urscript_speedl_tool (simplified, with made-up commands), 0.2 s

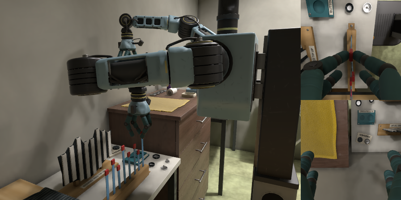R -115 56 1125, 0 100 0, -46 0 -89, 112, tips 19 -66 131, 19 66 131, -19 66 131, -19 -66 131. L -49 307 820, 0 100 0, 89 0 -46, 3, tips 19 10 131, 19 -9 131, -19 -23 131, -19 22 131. Base. Camera 449, 0 21 98, 100 2 0

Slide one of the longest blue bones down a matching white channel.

right: speedl(in_tool([0.000, 0.000, 0.000, 0.00, 0.00, 0.00]), a=5)
right: rq_move(0)
right: set_thumb([0.000, 0.000, 0.000])
right: set_index([0.000, 0.000, 0.000])
right: set_middle([0.000, 0.000, 0.000])
right: set_ring([0.000, 0.000, 0.000])
left: speedl(in_tool([-0.011, -0.029, -0.214, 0.00, 0.00, 0.00]), a=5)
left: rq_move(255)
left: set_thumb([0.000, 0.000, 0.000])
left: set_index([0.000, 0.000, 0.000])
left: set_middle([0.000, 0.000, 0.000])
left: set_ring([0.000, 0.000, 0.000])
set_base([0.000, 0.000, 0.00])
